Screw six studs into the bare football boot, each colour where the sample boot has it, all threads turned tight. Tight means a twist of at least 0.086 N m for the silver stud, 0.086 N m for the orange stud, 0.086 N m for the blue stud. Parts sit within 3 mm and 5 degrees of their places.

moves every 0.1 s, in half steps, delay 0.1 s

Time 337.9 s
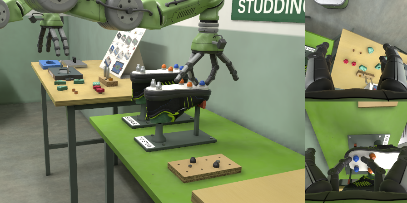C515 R542553513500600500418500443126t518401631i518604628m482520647r482481647e480499469 L402541598500600500431500572126t518574647i518426647m482426647r482574647e371505533

R507498513500382500500
R504498516500382500500
R501498516501382499500
R497498517501382499500
R494498514501386499500
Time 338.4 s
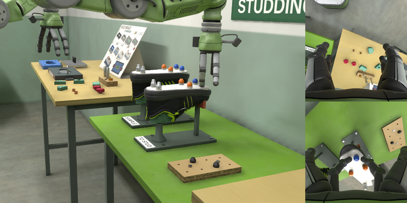C515 R544553517500600500509500400126t518401631i518604628m482520647r482481647e481493472 L402541598500600500431500572126t518574647i518426647m482426647r482574647e371505533

R493496513501404499500
R491498506500430500500
R494498503500462500500
hold
hold
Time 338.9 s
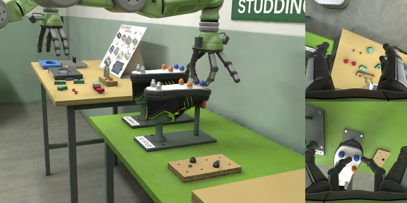C515 R543552520500600500567500425126t518401631i518604628m482520647r482481647e481490473 L402541598500600500431500572126t518574647i518426647m482426647r482574647e371505533

hold
Rm500492500r500508500
Rm500490500r500510500
hold
Rm500490499r500505499
R497500497m500486496r500508497
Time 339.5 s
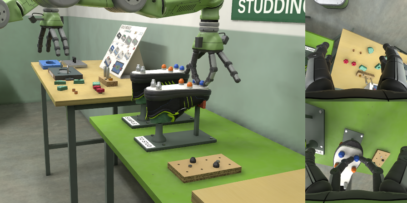C515 R543552520500600500566500425126t518401631i518604628m482514649r482486648e481490473 L402541598500600500431500572126t518574647i518426647m482426647r482574647e371505533

Rm500484494r500512495
Rm500481492r500515493
Rr500518492
Rr500518492
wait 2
R499498496500522500500
R500498492500550500500
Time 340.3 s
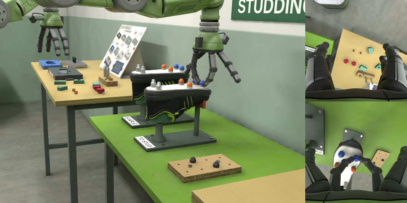C515 R543552520500600500566500424126t518401631i518604628m482513648r482487648e481490473 L402541598500600500431500572126t518574647i518426647m482426647r482574647e371505533

R501498487500582500500
R503498483501604499500
R499498482501618499500
R494498480500620500500
R492498480500620500500
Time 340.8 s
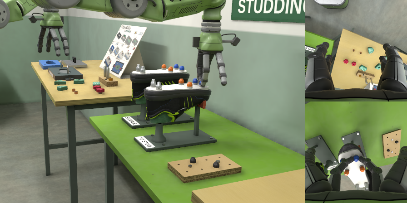C515 R544552516500600500489500401126t518401631i518604628m482513648r482487648e481495470 L402541598500600500431500572126t518574647i518426647m482426647r482574647e371505533

R489498483500618500500
R485498484500618500500
R482498487500618500500
R482498490500618500500
R480498494500618500500
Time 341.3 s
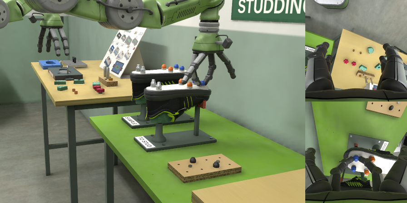C515 R541552513501600500408501460126t518401631i518604628m482513648r482486648e478502468 L402541598500600500431500572126t518574647i518426647m482426647r482574647e371505533

R479498498500618500500
R479498501501618501500
R482498504501618501500
R483498508499618501500
R486498511499618501500
